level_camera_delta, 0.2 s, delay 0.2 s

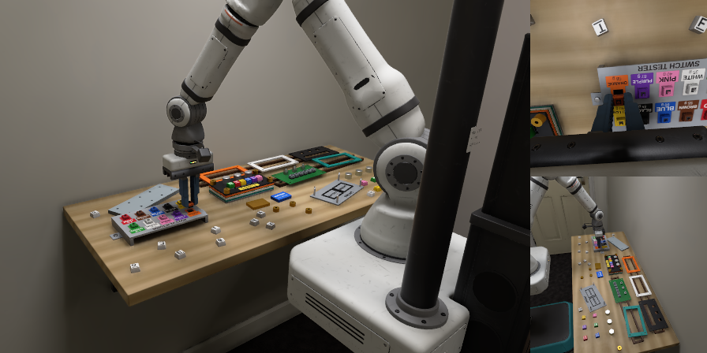R -169 448 941, 0 100 0, -79 0 -61, 14. Camera 498, 1 37 93, 100 -3 0

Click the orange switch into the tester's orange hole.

R500506500500500500486
